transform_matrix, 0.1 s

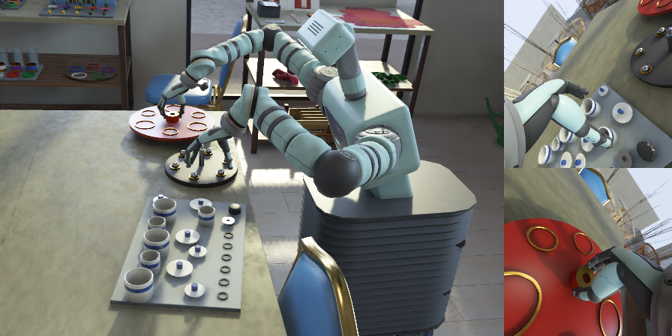R 634 -346 61, 0 0 -100, 100 3 0, 35, tips 13 16 104, 17 64 105, 3 64 105. L 558 167 150, 0 0 -100, -97 26 0, 81, tips 12 10 103, 18 -87 105, 3 -90 106. Base. Camera 675 1303 765, -17 -86 -48, -99 16 7
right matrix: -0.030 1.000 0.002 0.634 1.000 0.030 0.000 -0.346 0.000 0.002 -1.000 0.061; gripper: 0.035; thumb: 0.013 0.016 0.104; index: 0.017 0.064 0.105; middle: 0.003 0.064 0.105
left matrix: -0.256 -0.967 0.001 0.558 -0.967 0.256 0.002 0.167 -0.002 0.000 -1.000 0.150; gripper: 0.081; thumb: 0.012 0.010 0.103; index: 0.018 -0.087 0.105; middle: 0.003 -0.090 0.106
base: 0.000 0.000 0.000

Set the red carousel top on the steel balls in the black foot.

right matrix: -0.008 1.000 0.002 0.629 1.000 0.008 0.001 -0.327 0.001 0.002 -1.000 0.098; gripper: 0.021; thumb: 0.015 0.043 0.096; index: 0.017 0.047 0.101; middle: 0.003 0.054 0.103
left matrix: -0.256 -0.967 0.000 0.557 -0.967 0.256 0.002 0.167 -0.002 0.001 -1.000 0.151; index: 0.018 -0.089 0.104; middle: 0.003 -0.089 0.105
